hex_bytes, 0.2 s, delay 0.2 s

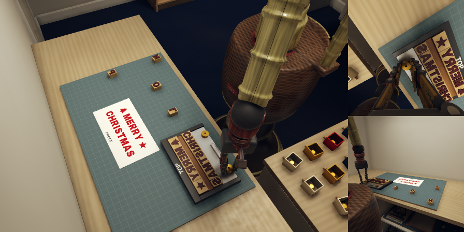R 180 836 423, 0 100 -1, -100 0 1, 24. Base. Camera 887, 0 80 60, 100 0 0

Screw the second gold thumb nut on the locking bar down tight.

800800800800800800BD3800800800
